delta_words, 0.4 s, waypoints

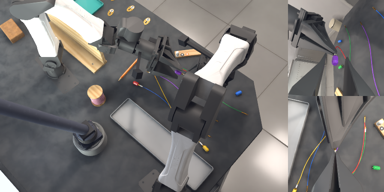R 43 954 552, -48 87 13, 29 2 96, 2. L 11 953 560, 90 33 -28, -39 90 -19, 36. Camera 1073, -8 89 45, 100 9 0

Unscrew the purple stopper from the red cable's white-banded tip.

R right 0 tipaway 0 close 2 L right 1 away 2 tipaway 44 cw 16 tipright 14
